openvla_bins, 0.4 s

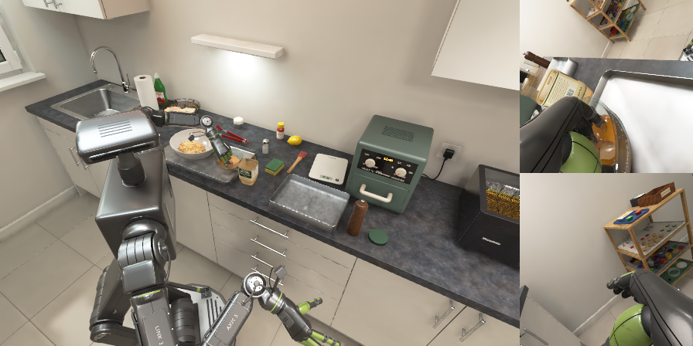R 183 409 768, 88 22 42, 20 62 -76, 96, tips 15 -12 123, 21 106 124, 4 106 126, -13 107 121, -27 101 104. L -186 -52 1451, 18 69 70, -53 -53 66, 30, tips 15 -16 124, 15 -77 126, 7 -44 74, -10 -40 67, -21 -39 59. Base. Camera 911, 1 -77 -63

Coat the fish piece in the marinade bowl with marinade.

128 128 128 128 128 128 255 128 128 128 128 128 128 128 128 128 128 128 128 128 128 128 147 100 119 128 128 128 80 128 128 128 128 128 128 128 128 128 128 128 127 128 128 128 128 128 128
